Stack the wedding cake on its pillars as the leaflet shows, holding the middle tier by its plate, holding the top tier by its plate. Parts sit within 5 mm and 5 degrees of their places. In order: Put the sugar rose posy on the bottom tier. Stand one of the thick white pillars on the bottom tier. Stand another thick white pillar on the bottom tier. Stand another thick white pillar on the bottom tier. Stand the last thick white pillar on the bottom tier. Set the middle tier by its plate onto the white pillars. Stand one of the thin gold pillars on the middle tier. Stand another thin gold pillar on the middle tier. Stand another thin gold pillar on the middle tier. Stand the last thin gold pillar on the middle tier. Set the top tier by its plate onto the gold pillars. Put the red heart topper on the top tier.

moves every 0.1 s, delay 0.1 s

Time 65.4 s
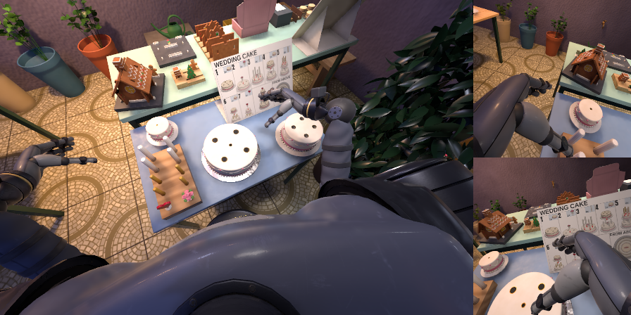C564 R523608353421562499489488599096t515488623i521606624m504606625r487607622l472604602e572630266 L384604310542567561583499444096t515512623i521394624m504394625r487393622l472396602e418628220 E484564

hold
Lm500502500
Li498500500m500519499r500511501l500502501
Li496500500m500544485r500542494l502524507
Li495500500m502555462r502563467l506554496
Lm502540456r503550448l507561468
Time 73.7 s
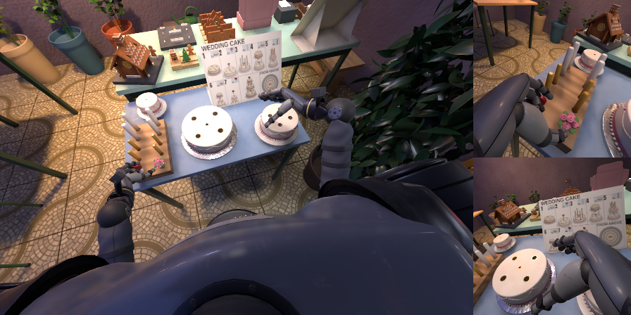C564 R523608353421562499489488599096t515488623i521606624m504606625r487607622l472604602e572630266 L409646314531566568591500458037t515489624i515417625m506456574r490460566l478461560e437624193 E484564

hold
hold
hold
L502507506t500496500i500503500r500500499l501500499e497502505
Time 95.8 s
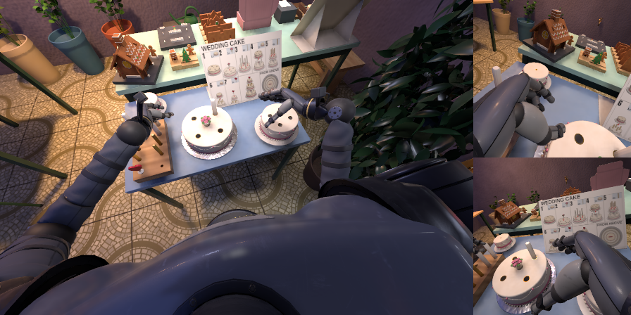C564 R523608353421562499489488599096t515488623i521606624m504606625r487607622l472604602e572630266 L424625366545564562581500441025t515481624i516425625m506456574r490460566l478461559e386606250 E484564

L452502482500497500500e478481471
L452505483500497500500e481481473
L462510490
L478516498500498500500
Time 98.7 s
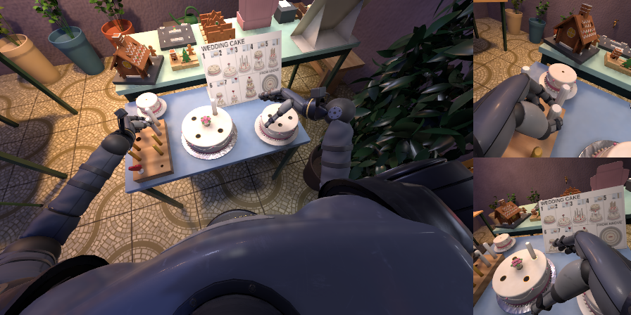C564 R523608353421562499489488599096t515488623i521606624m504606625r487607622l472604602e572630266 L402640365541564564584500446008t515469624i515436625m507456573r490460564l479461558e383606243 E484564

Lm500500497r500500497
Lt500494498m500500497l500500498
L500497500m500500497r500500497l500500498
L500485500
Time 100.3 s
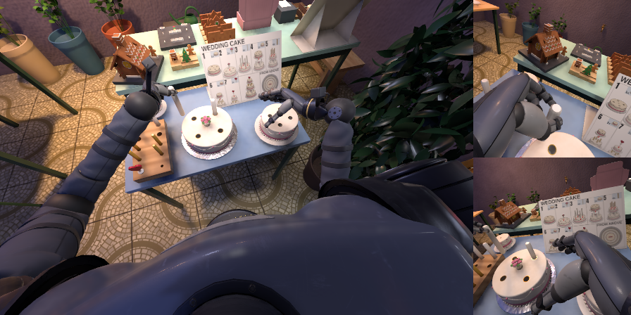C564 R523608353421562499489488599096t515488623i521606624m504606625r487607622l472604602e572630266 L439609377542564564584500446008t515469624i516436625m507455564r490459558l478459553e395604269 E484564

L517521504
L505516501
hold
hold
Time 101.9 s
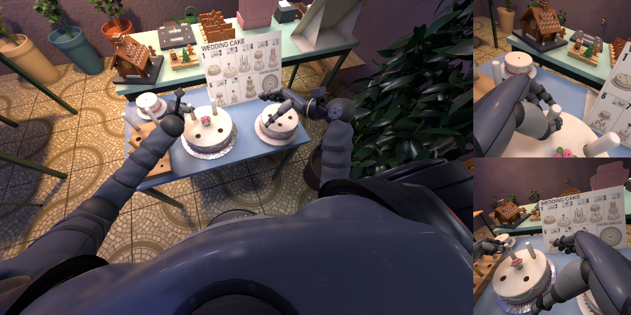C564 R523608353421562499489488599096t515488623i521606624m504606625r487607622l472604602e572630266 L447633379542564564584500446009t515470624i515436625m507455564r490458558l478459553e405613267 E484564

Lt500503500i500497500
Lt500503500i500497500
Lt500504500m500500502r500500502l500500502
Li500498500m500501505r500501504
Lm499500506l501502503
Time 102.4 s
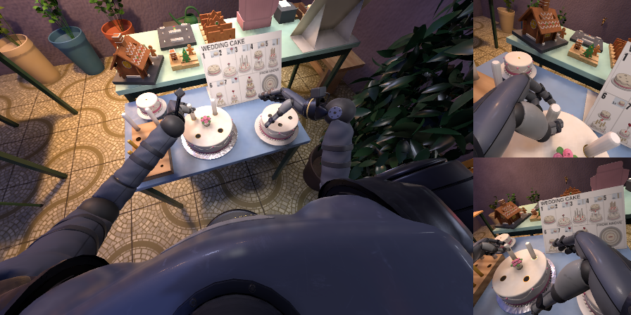C564 R523608353421562499489488599096t515488623i521606624m504606625r487607622l472604602e572630266 L447633379542564564584500446015t514473624i515432625m507455565r490459558l478459553e406613267 E484564

Lt501501500i500499500m499500506r500502503l501502503
Lm500500502r500500502l500501503
Lt500501500m500500502r500500502
Lm500500502r500500502l500500502
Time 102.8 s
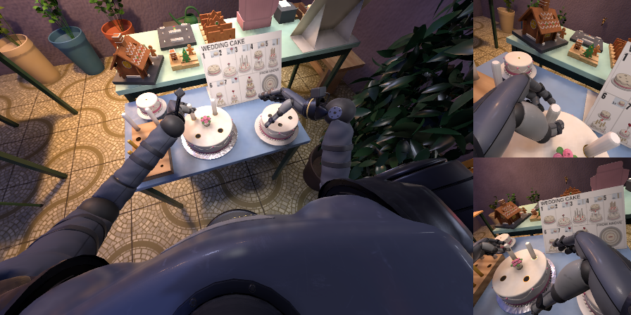C564 R523608353421562499489488599096t515488623i521606624m504606625r487607622l472604602e572630266 L447633379542564564584500446017t515475624i515430625m506456571r490461563l479461557e406613267 E484564

hold
Lm500500502r500500502l500500502
L499498498t500505500i499495500
L495490492r500499501
L489482486i500496500e482494491
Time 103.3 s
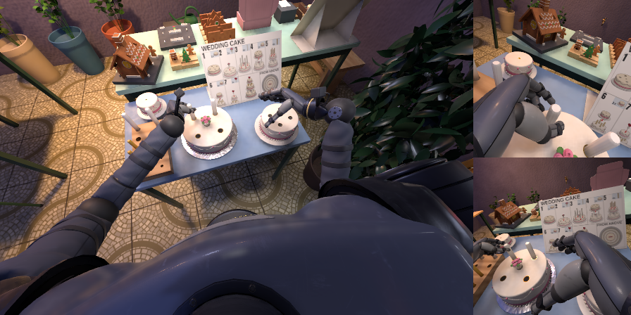C564 R523608353421562499489488599096t515488623i521606624m504606625r487607622l472604602e572630266 L447633379542564564584500446019t515477624i515429625m506456574r491461566l478461560e405613266 E484564

L480481484i500499500e476491488
L470484484e474490484
L460491487500498500500e473489480
L453496490500497500500e473488478
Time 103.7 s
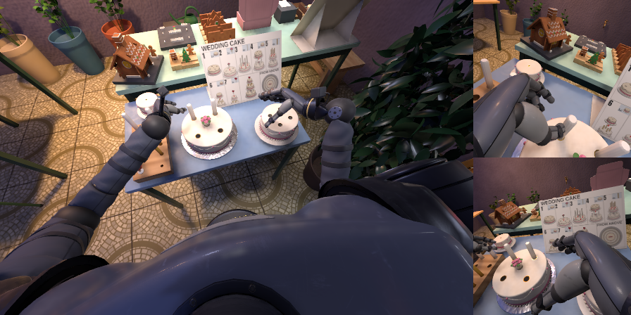C564 R523608353421562499489488599096t515488623i521606624m504606625r487607622l472604602e572630266 L436625372541564565584500446025t515481624i515426625m506456574r491460566l478461560e396610261 E484564

L450500492500498500500e474487477
L449501492500498500500e475486478
L449500492500497500500e477485478
L450500491500497500500e479484479
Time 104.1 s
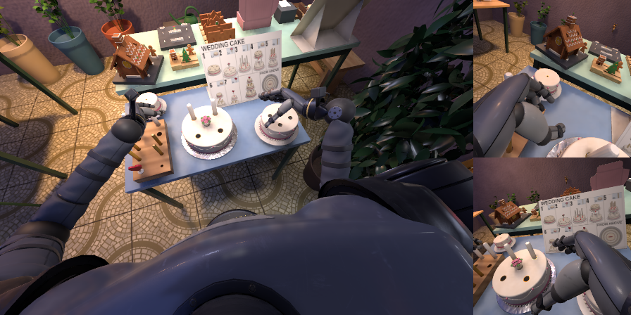C564 R523608353421562499489488599096t515488623i521606624m504606625r487607622l472604602e572629266 L415625368538564566586500450025t515481624i515426625m506456574r491460566l478461560e385604252 E484564

L450500491500497500500e480483480
L449501492500497500500e482483481
L449500492500497500500e484483483
L449501492500497500500e486483485
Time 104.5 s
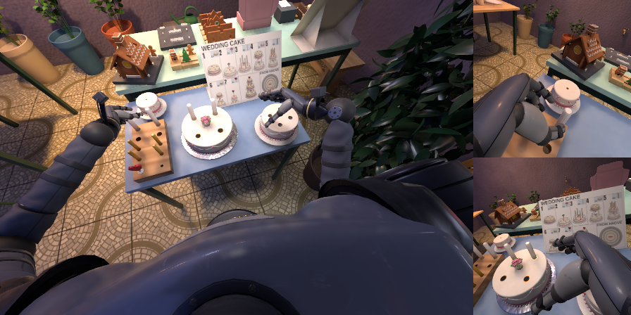C564 R523608353421562499489488599096t515488623i521606624m504606625r487607622l472604602e572630266 L393625365536564568588500453025t515481624i515426625m506456574r491460566l478461560e377597244 E484564

L450503494500497500500e489485488
L454507496500497500500e492488493
L469513501
L485517506500499500500
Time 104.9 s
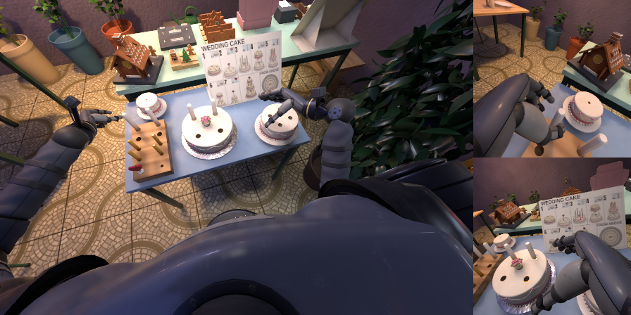C564 R523608353421562499489488599096t515488623i521606624m504606625r487607622l472604602e572630266 L372627363533564569590500457025t515481624i515426625m506456574r491460566l478461560e372591239 E484564

L496512506
hold
L500500500
L500500499
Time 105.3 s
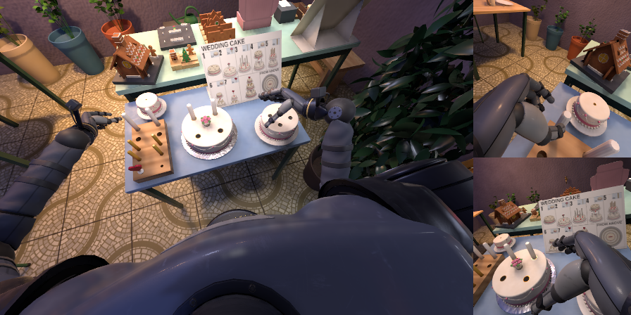C564 R523608353421562499489488599096t515488623i521606624m504606625r487607622l472604602e572630265 L370631364533564569590500457025t515481624i515426625m506456574r491460566l478461560e373592240 E484564

L500501500t500496500i500504500
L503507506t500497500l501500499
L505513511500499500500t501493500i501507499m500500497r500500497l501500497
L507515513t500500501i500502499m500501500r499500500l501500500
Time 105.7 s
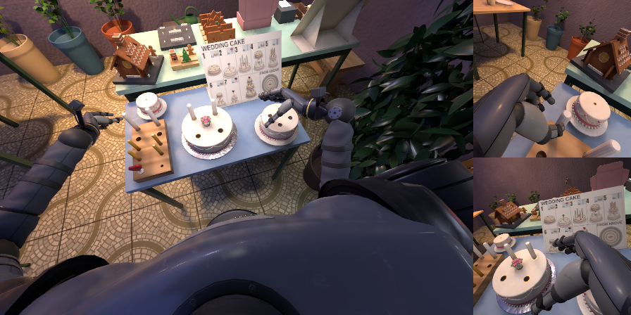C564 R523608353421562499489488599096t515488623i521606624m504606625r487607622l472604602e572630266 L371633366533564569591500458020t515478624i515429625m506456574r491460566l479461559e374593241 E484564

L506514513t500496499i500505499m500500499r499500499l500500499
L505512512t500501500i500498500m500500502r500500502l500500502
L504509510t500496499i500502500m499500500r500499500l500499500
L503505506t500502501i500498501m500500501r500500501l500500501
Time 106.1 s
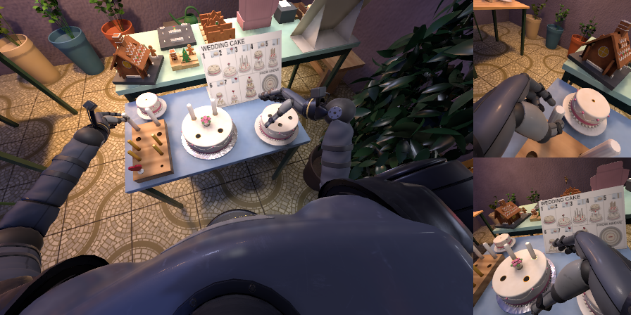C564 R523608353421562499489488599096t515488623i521606624m504606625r487607622l472604602e572630266 L373639371532564570591500458016t515475624i516432625m506456574r490460565l479461559e378598247 E484564

hold
hold
Lt500496500i500504500
Lt500494500i500505500
Lt500494500i500505500
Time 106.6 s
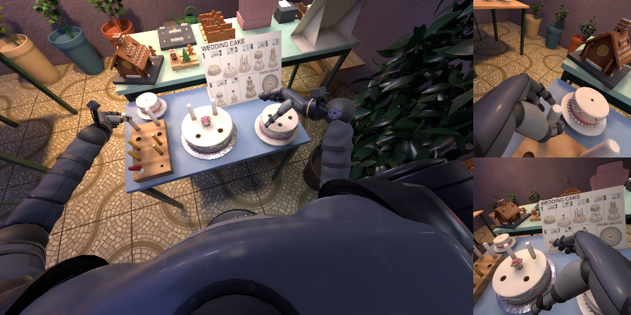C564 R523608353421562499489488599096t515488623i521606624m504606625r487607622l472604602e572630266 L374640372532564570591500458017t515476625i516431626m506457574r490460566l479461560e380599249 E484564

Lt500495500i500505500
Lt500495500i500505500
Lt500498499i500502499
Lt500494498i500506498m500500499r500500499l500500499
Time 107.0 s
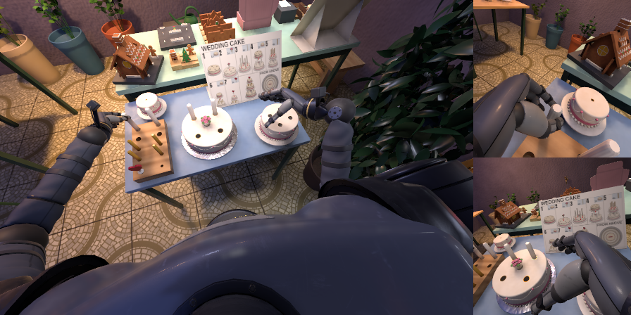C564 R523608353421562499489488599096t515488623i521606624m504606625r487607622l472604602e572630266 L374640372532564570591500458009t515470625i515436626m506456574r490460566l479461560e379599248 E484564

Lt501492498i501507498m500500497r500500497l501500497
Li501507498
Lm500500497r500500497l501499497
Lt500493498i501507498m500500497r500500497l501500498
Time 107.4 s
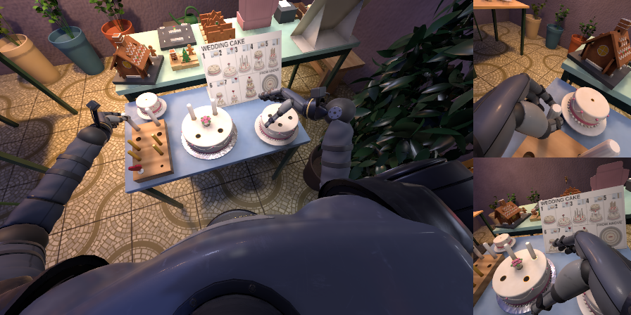C564 R523608353421562499489488599096t515488623i521606624m504606625r487607622l472604602e572630266 L374640372532564570591500458008t515469625i515437625m507456571r490460563l479461557e379599248 E484564

Lm500500497l500500498
Lm500500497r500500497l500500498
L500497500
L500484500m500500497r500499498l500499498
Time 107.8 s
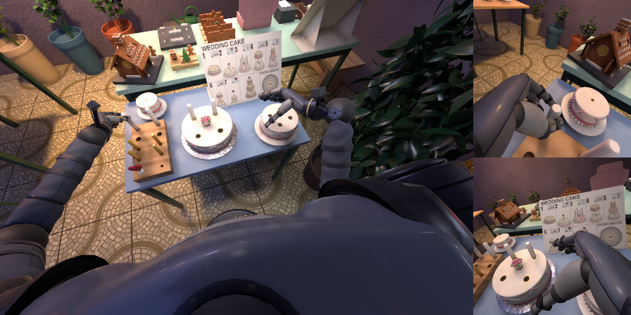C564 R523608353421562499489488599096t515488623i521606624m504606625r487607622l472604602e572630266 L374640372532564570591500458008t515469624i516437625m507456568r490460560l479460554e379599248 E484564

L501469500
L507461499500501500500e488484498
L516460498500502500500t501493498m500499499r500499499l500499499e489484498
L531467497500504500500e494491499
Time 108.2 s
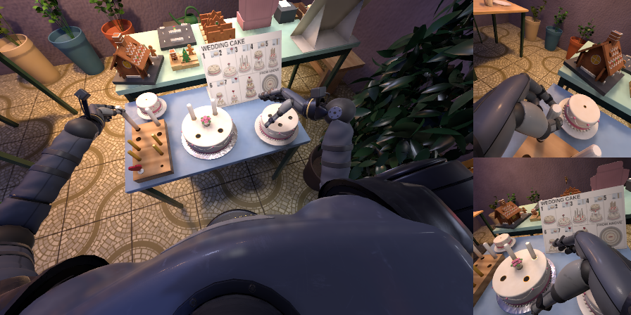C564 R523608353421562499489488599096t515488623i521606624m504606625r487607622l472604602e572630266 L376627372533564570591500458008t515469624i516437625m507456565r490459558l478460553e376595248 E484564

L545474496500506500500e499498501
L551479495500506500500e502501504
L553480496500506500500e504503507
L553481496500507500500e506504511
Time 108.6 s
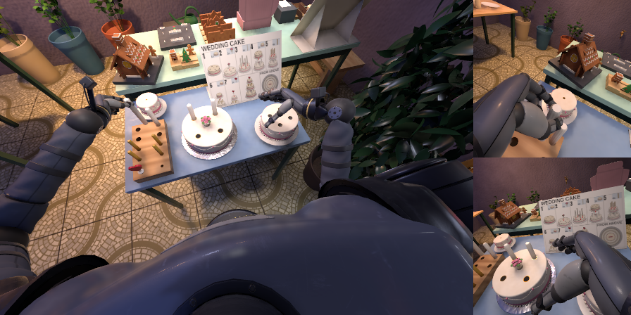C564 R523608353421562499489488599096t515488623i521606624m504606625r487607622l472604602e572630266 L395616370537564567587500451008t515469624i516437625m507455565r490459558l478459552e375593248 E484564

L553480496500507500500e507505513
L553480495500507500500e509505516
L553481495500506500500e511505518
L553481496500506500500e513505521
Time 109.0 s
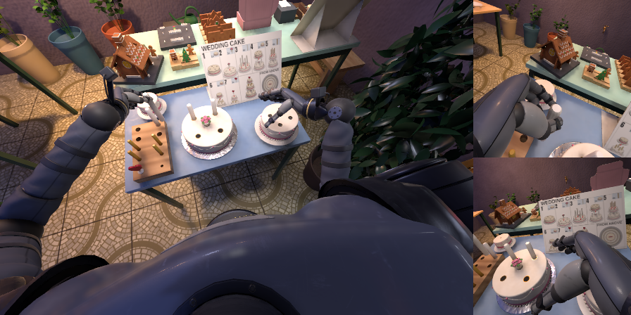C564 R523608353421562499489488599096t515488623i521606624m504606625r487607622l472604602e572630266 L418607368544564563582500443008t515469624i516437625m507455565r490459558l478459552e378595253 E484564

L553481496500507500500e515505524
L552481496500507500500e517505525
L552481495500506500500e519503527
L553481495500506500500e522502529
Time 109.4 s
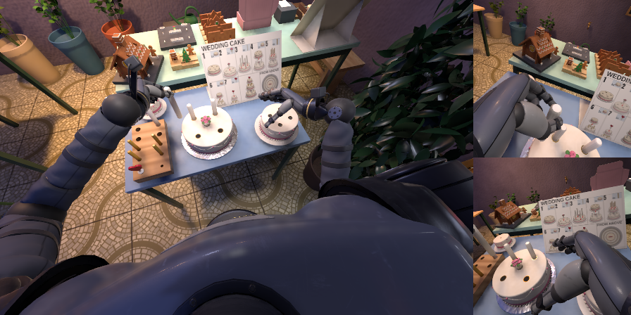C564 R523608353421562499489488599096t515488623i521606624m504606625r487607622l472604602e572630265 L441599366549564559576501435008t515469624i516437625m507455565r490459558l478459552e385598263 E484564

L554482495500507499500e524502530
L554483496500507499500e527501530
L553488496500507500500e529501528
L549504496500506500500e528506518
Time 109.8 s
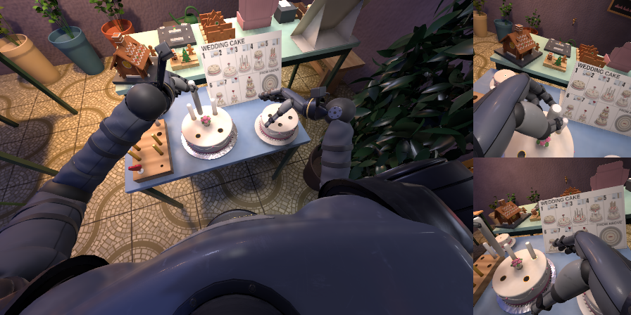C564 R523608353421562499489488599096t515488623i521606624m504606625r487607622l472604602e572630266 L464592364555564554570500428008t515469624i516437625m507455565r490459558l478459552e395598276 E484564

L541522496500505500500e524513506
L525540497e513518492
L509549498e504520482
L500546499e500517480
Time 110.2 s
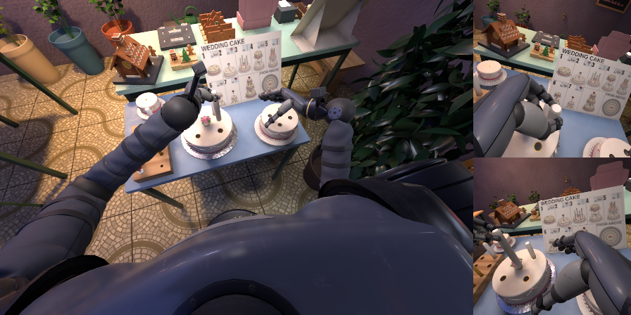C564 R523608353421562499489488599096t515488623i521606624m504606625r487607622l472604602e572630266 L479603362558564551566500425008t515469624i516437625m507455565r490459558l478459552e404603280 E484564

L498535500e499512485
L499519500500501500500e499506492
Le500502497
hold
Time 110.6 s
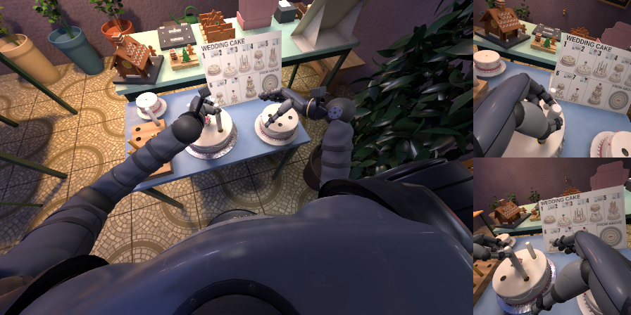C564 R523608353421562499489488599096t515488623i521606624m504606625r487607622l472604602e572630266 L479616362558564550565500424008t515469624i516437625m507455565r490459558l478459552e405608273 E484564

hold
L500505499
L500511499
L500514499
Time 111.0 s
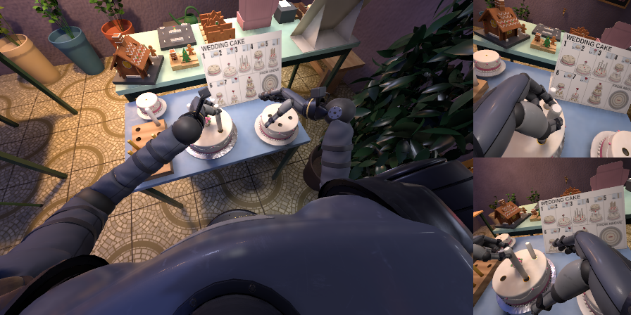C564 R523608353421562499489488599096t515488623i521606624m504606625r487607622l472604602e572630266 L479617362558564550565500424008t515469624i516437625m507455565r490459558l478459552e405609273 E484564

L500515499
L500521500e501505494
L501526499e502506493
L501526499e503507492
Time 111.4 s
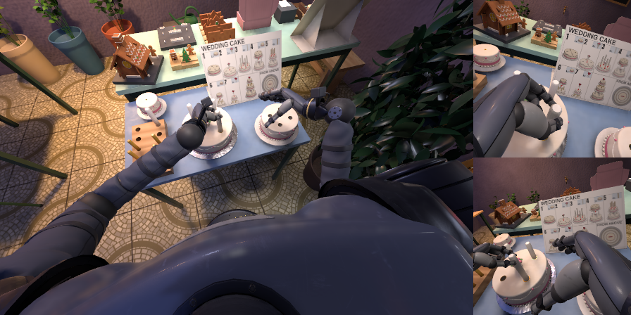C564 R523608353421562499489488599096t515488623i521606624m504606625r487607622l472604602e572630266 L479625362558564550565500424008t515469624i516437625m507455565r490459558l478459552e405611270 E484564

L501522499t501495499i501505499r500499500e503506493
L500514500t500498500i500502500
Lt500501500i500499500r500501500
Lt500502500i500498500r500501500
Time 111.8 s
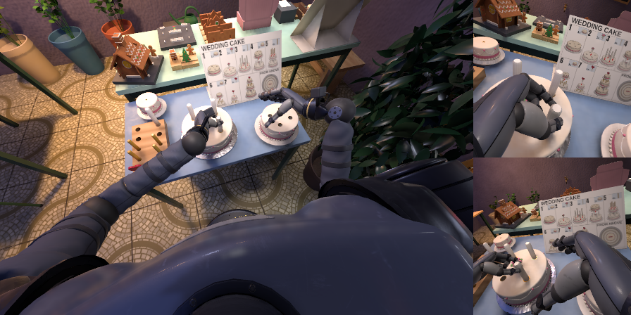C564 R523608353421562499489488599096t515488623i521606624m504606625r487607622l472604602e572630266 L479633362558564550565500424009t515470625i516436626m507455565r490458558l478459552e406613267 E484564

Lt500503500i500497500
Lt500504500i500496500
L500500499t500504500m500500502r500500502l500500502
Lt500503500i499497500m500501507r500502503l500500503
Lm500501508r500501506l500501504
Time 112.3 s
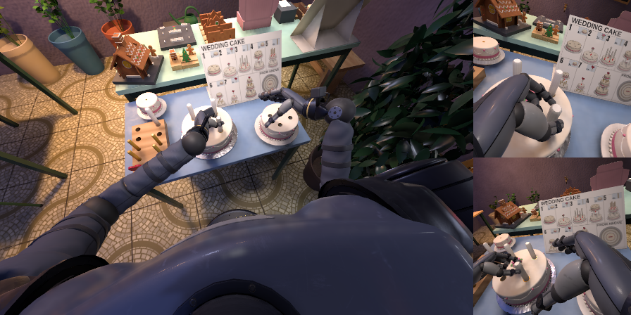C564 R523608353421562499489488599096t515488623i521606624m504606625r487607622l472604602e572630266 L479633362558564550565500424016t515474624i516432626m507455565r490459558l478459552e406613267 E484564

Lm500500502l501502505
Lm499500502l501502503
Lm499500502r500500502l501501503
hold
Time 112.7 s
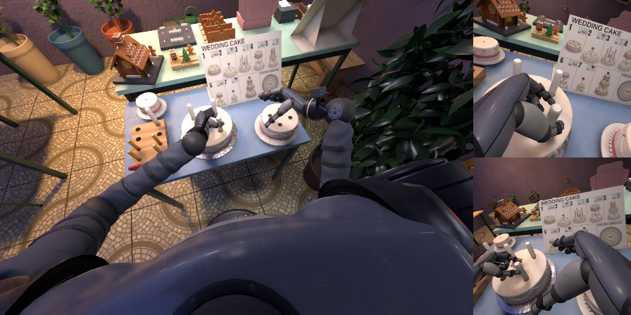C564 R523608353421562499489488599096t515488623i521606624m504606625r487607622l472604602e572630266 L479633362558564550565500424017t515476624i515430626m506456571r490460564l479461558e406613267 E484564

Lm500500502r500500502l500500501
hold
L499498499t500504500i500497500
L492489494t500505500i500496500
L484480489500499500500
L472480490500498500500
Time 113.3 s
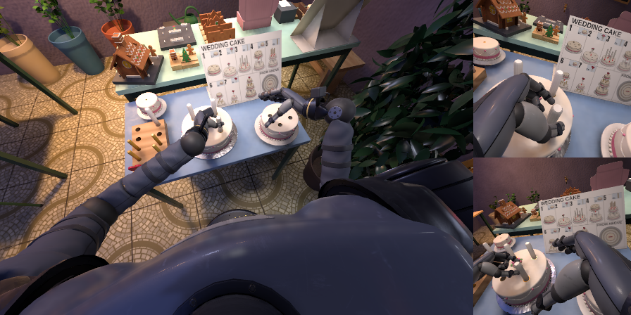C564 R523608353421562499489488599096t515488623i521606624m504606625r487607622l472604602e572630266 L478631361558564550565500424022t515478624i515427626m506456574r491460566l479461559e405613266 E484564

L461485495500497500500e472486488
L452492502500496500500e469484486
L447497507500495500500e471484484
L446500508500495500500e474484483
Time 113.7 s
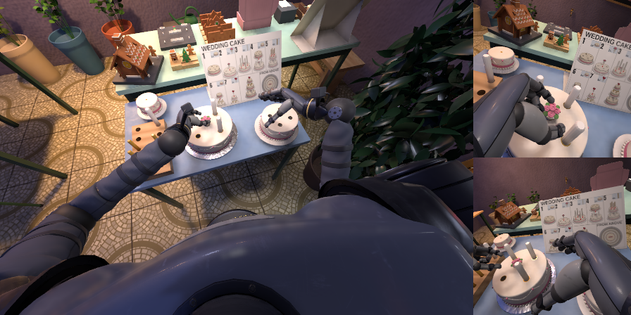C564 R523608353421562499489488599096t515488623i521606624m504606625r487607622l472604602e572630266 L465625358556564552568500427024t515480624i515426626m506456574r491460566l479461559e394608261 E484564

L445500508500494500500e476484484
L445500508500494500500e478484485
L445500508500495500500e480484486
L445499508500495500500e482484486
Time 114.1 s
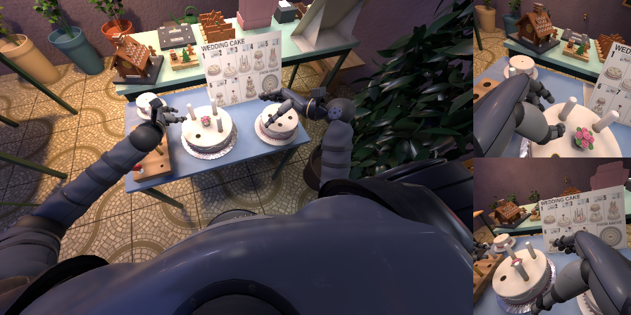C564 R523608353421562499489488599096t515488623i521606624m504606625r487607622l472604602e572630266 L438625362551564557574500433024t515480624i515426626m506456574r491460566l479461559e383601254 E484564

L446500508500494500500e484484488
L446500508500494500500
L445501508500494500500
L446503509500494500500
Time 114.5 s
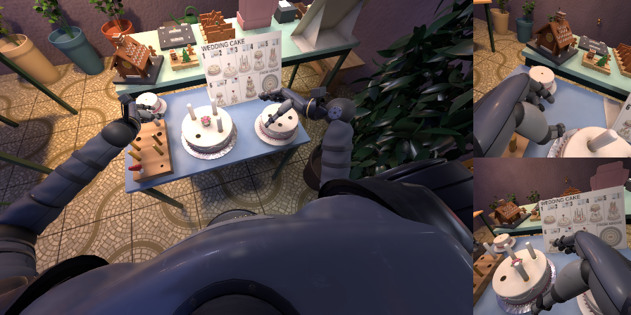C564 R523608353421562499489488599096t515488623i521606624m504606625r487607622l472604602e572630266 L415625366547564561579500439024t515480624i515426626m506456574r491460566l479461559e376594249 E484564

L450506511500495500500
L466513512500496500500e500497505
L484518512
L496513508500499501500
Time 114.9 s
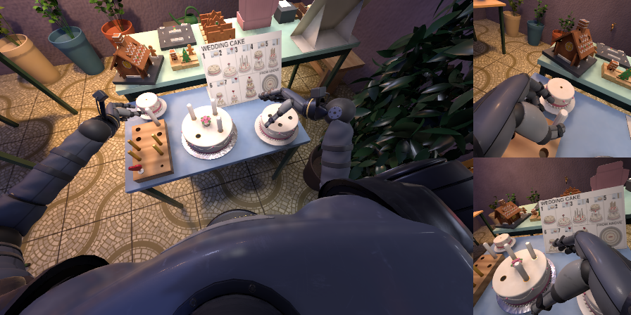C564 R523608353421562499489488599096t515488623i521606624m504606625r487607622l472604602e572630266 L394628370543564564584499445024t515480624i515426626m506456574r491460566l479461559e374591248 E484564

hold
hold
hold
L504507505t500496500i500504500
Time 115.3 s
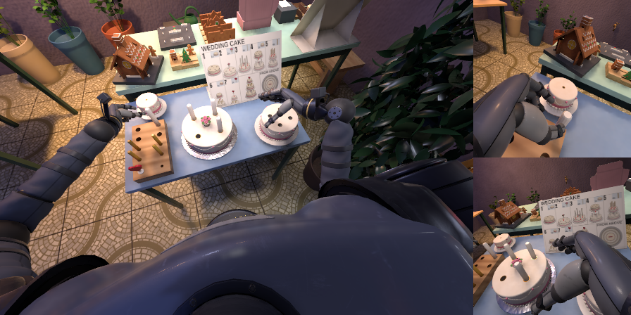C564 R523608353421562499489488599096t515488623i521606624m504606625r487607622l472604602e572630265 L393631372542564564584500446024t515480624i515426626m506456574r491460566l479461559e375593250 E484564

L507514511t501494499i501506499m500500499r500499499
L508516513t500496500i500504500m500500501r499500500
L508513512t500496499i500504499m500500499
L507511510t500501500i499500500m500500501
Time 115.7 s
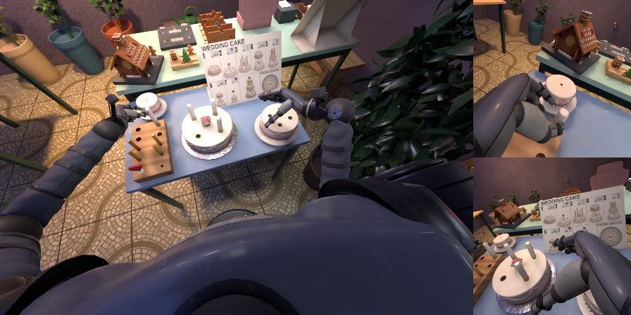C564 R523608353421562499489488599096t515488623i521606624m504606625r487607622l472604602e572630265 L395636376542564564584500446017t515476624i515430625m506457574r490460566l479461559e379596254 E484564

L506509508t500501500
L503505505
hold
L500500500
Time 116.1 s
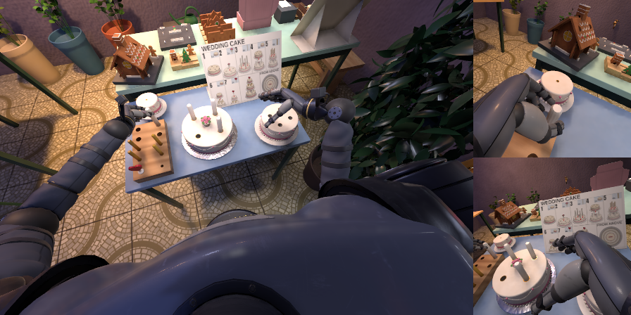C564 R523608353421562499489488599096t515488623i521606624m504606625r487607622l472604602e572630265 L398640380542564564584500446018t515476624i515430625m506457574r490460566l479461559e382599257 E484564

Lt500497500i500504500
Lt500496500i500505500
Li500505500
Lt500497500i500505500
